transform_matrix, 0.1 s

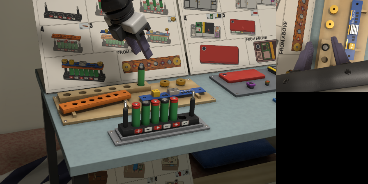R 826 124 115, 52 7 -85, 14 -99 0, 37. Base. Camera 297 -695 438, 49 77 -41, 85 -53 1
matrix: 0.845 0.141 0.516 0.826 0.122 -0.990 0.070 0.124 0.521 0.004 -0.853 0.115; gripper: 0.037
base: 0.000 0.000 0.000

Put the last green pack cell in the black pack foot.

matrix: 0.845 0.141 0.517 0.826 0.122 -0.990 0.071 0.123 0.521 0.003 -0.853 0.106
base: 0.000 0.000 -0.001
